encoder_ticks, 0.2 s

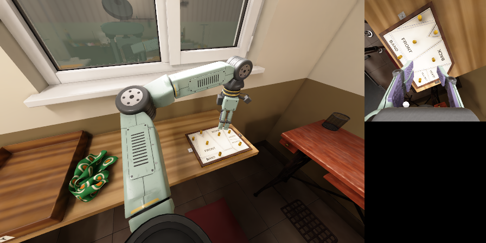R joints -11 109 79 94 70 99 25, 622 -319 141, 0 0 -100, 93 -37 0, 55. Torso joints 578. Base. Head -14 40. Camera 238 -21 517, 74 -19 -64, -25 -97 0
1922,3287,2950,3116,2847,3174,2336,55,578,0,0,2048,1884,2504

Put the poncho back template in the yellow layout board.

done
